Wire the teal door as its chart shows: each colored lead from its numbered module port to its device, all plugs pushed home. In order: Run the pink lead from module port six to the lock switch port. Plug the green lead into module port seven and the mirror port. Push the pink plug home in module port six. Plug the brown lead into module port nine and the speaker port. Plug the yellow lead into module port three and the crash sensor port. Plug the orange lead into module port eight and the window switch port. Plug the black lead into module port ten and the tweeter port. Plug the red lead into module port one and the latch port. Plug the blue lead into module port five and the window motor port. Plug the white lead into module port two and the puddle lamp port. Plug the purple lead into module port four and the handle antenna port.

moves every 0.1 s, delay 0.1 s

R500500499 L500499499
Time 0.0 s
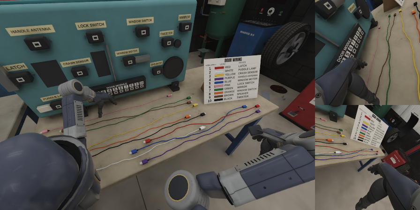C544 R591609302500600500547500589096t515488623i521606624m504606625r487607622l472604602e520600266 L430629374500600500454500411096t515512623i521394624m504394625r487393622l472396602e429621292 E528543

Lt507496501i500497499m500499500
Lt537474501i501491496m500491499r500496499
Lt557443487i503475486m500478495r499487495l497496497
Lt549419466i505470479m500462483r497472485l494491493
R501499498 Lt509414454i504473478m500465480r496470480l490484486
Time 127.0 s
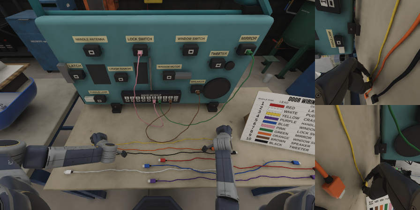C549 R605674337571571505492500600004t515533624i517559625m506544568r490540560l479540554e553635233 L413674323430571494509500400004t513468625i516441626m506456569r490460561l479460556e392591275 E500548

Lm500500497r500500497l500500498
Rm500500497r500501497l500501498
Li503518493m500500497r500499497l500500498
hold
Rm500501498r500501499l500501499 Lm500500497l500499498e498513485
Le497526469
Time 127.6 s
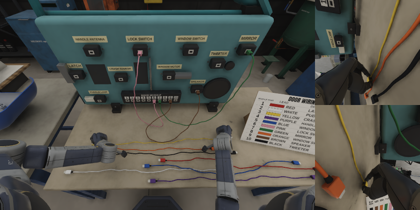C549 R605674337571571505492500600004t515533624i517559625m506544564r490541557l478541552e553635233 L413674323430571494509500400004t513468625i516441626m507456565r490459557l479460553e392593273 E500548

L500500499m500499498r500499499l500499499e500531463
Le504531462
Le508531462
Lr499499499l500499499e512530463
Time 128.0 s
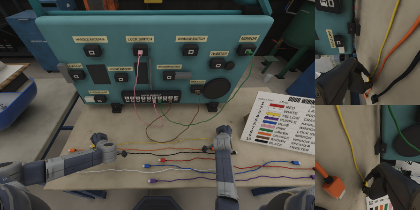C549 R605674337571571505492500600004t515533624i517559625m506545563r490542556l478542551e554635233 L413674323430571494509500400004t513467625i516441626m507455563r490458556l478459552e393606257 E500548

Le517529464
Le521528465
Le524527468
Le518518479
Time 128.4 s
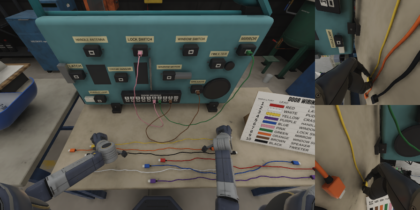C549 R605674337571571505492500600004t515533624i517559625m506545563r490542556l478542551e554635233 L413674323430571494509500400004t513467625i516441626m507455563r490457556l478458551e401618242 E500548

hold
R500500500
Rt503516495r500501499
hold
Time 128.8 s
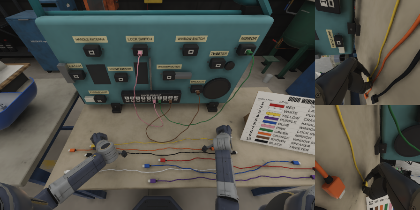C549 R605674337571571505492500600004t515533624i517559625m506545563r490542556l478542551e554635233 L413674323430571494509500400004t513467625i516441626m507455563r490457556l478458551e403619240 E500548

hold
hold
hold
R500497499 L500496499
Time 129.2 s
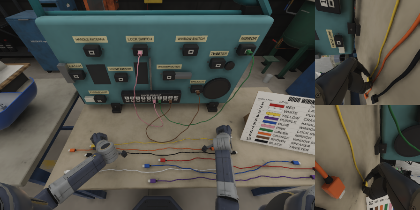C549 R605674337571571505492500600004t516533624i517559625m506545563r490543556l478542551e554635233 L413674323430571494509500400004t513467624i516441626m507455563r490457556l478458551e403619240 E500548

R499492497 L501492498
R499485491 L501485496
R499480482e493498486 L502480492
R497476472 L502476487
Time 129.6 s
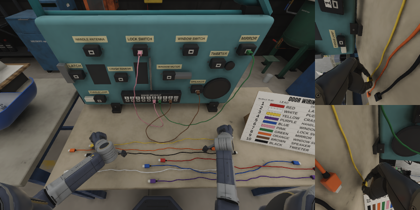C549 R604669334570571505493500600004t516533624i517559625m506545563r490543556l478542551e551635231 L414669321430571494509500400004t513467625i516441626m507455563r490457556l478458551e402618238 E500548

R496470461500499499500 L502474485
R492465458500498499500 L503473487
R485467467500496500500 L504473492500501500500
R474469479499493500500 L505475499500503501500
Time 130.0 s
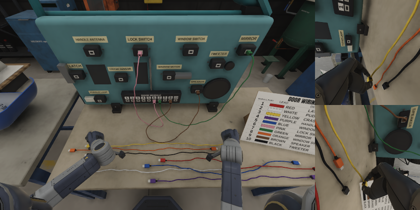C549 R600656320570570508488500599004t516533624i517559625m506545563r490543556l478542551e546632217 L415657317430571495508501400004t513467625i516441626m507455563r490457556l478458551e399616236 E500548

R465471487499490500500 L506476504500505501500
R457475492500488500500 L507478505500508500500
R452479494500486500500 L507480504500510500500
R450483495500486500500 L507482503500510500500
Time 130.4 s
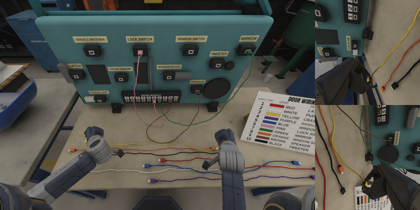C549 R582644315568570521471500596004t516533624i517559625m506545563r490543556l478542551e546628207 L418648319429571503497501400004t513467625i516441626m507455563r490457556l478458551e396613237 E500548

R449486496500487501500 L508483504500511500500
R449489497499487501500 L509484504500511500500
R449490498499487500500 L509484504500510500500
R448492497500488500500 L508485504500510500500
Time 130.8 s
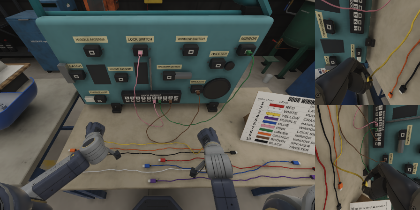C549 R559639315563570533452501588004t516533624i517559625m506545563r490543556l478542551e551627204 L421641321431571514481500402004t513467625i516441626m507455563r490457556l478458551e392608238 E500548

R448493497500488501500 L509485504500511500500
R448493498500487501500 L509485503500511500500
R449494498500487500500 L510485504500510500500
R449495498500487500500 L511485505500511500500
